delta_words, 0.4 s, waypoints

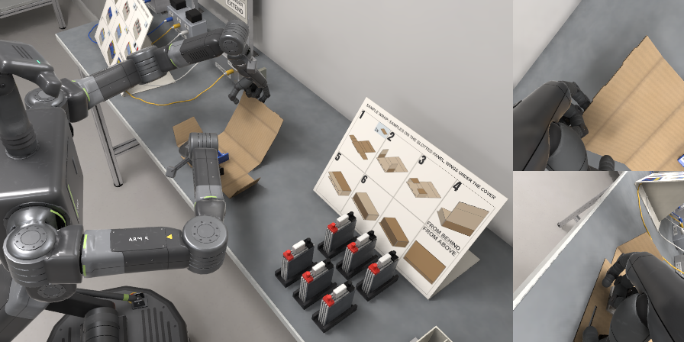R -174 1052 1012, 20 96 17, -63 -1 78, 35, tips 15 12 111, 15 82 112, 6 44 74, -10 40 66, -22 39 59. L -34 928 1157, -35 93 -15, -85 -38 -37, 36, tips 15 -12 111, 15 -83 112, 6 -43 74, -10 -41 66, -21 -40 59. Base. Camera 1055, 0 72 69, 100 0 0

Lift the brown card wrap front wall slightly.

R right 1 down 8 near 1 tipnear 1 open 4t502498502i501503502m500500500r500500500l500500500 L right 5 up 18 away 3 tipleft 1 close 1t500500500i500503500m500499501r500500499l500500500 B500500500
